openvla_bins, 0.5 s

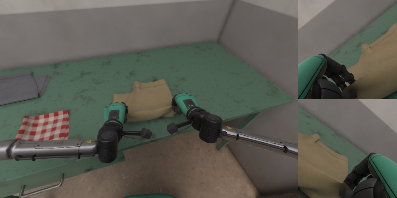R 112 36 572, -14 26 95, -18 -95 24, 0, tips 16 42 123, 16 58 126, 4 54 125, -12 49 122, -28 50 109. L -105 68 545, -2 26 97, 12 96 -25, 2, tips 18 -40 123, 26 -56 126, 4 -57 126, -13 -48 122, -27 -50 109. Base. Head -3 42. Camera 1311, 1 -67 -75

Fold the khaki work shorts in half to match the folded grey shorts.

131 153 127 140 126 129 0 128 128 128 128 128 128 128 128 128 128 128 128 128 128 128 130 152 128 141 127 128 0 128 128 128 128 128 128 128 128 128 128 128 128 128 128 128 128 128 128 128 128
